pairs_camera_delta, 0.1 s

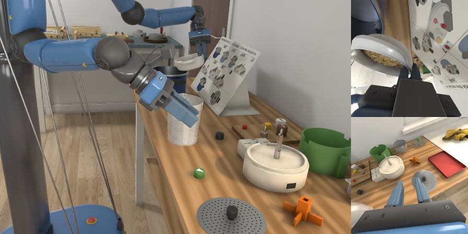R 35 -1 740, 77 61 16, -9 37 -93, 32. L 121 -266 1442, 12 95 -27, 99 -14 -4, 11. Base. Camera 488, 5 -93 -37

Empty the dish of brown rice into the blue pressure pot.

R: position x=+0 y=+0 z=+0 | L: position x=+0 y=-2 z=-1 rotation rx=+0.0 ry=-0.2 rz=+0.4 grip=-11 | base forward=+0 left=+0 turn_left=+0.0
